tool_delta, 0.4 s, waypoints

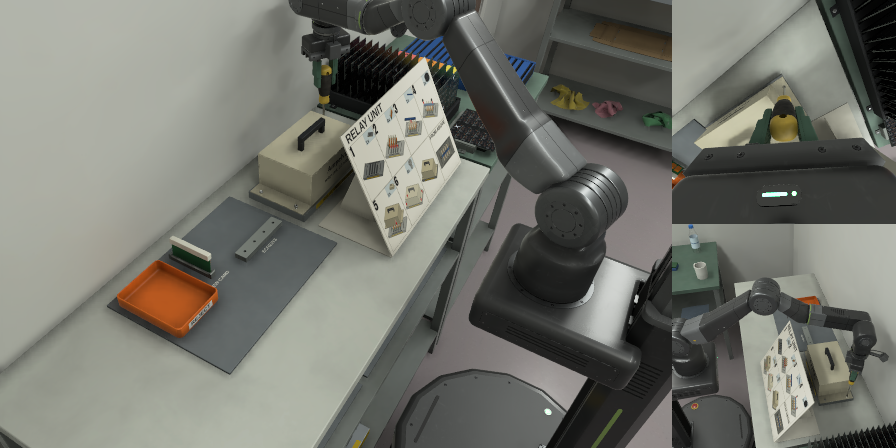R 10 738 1336, 1 100 0, 85 -1 52, 31. Base. Camera 934, 4 68 74, 100 -5 0

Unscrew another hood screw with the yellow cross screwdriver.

R499498502500500401491 B500500500
